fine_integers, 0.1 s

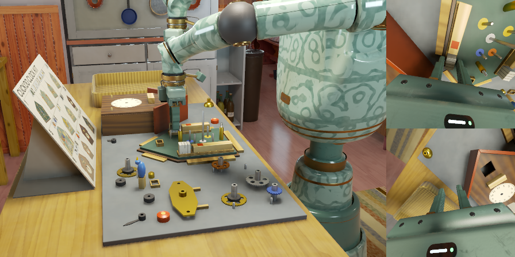R 399 -330 177, 0 0 -100, 50 86 0, 29. L 458 -73 55, 0 0 -100, 0 100 0, 30. Base. Camera 641 1027 475, -20 -91 -36, -98 21 -1
39896,-32979,17689,8173,30304,-45,2880,45798,-7342,5486,17,31410,20,2952,0,0,0

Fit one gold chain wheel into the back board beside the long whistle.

39898,-32992,17677,8173,30302,-46,2880,45840,-7361,6165,11,31411,25,3452,-8,7,3
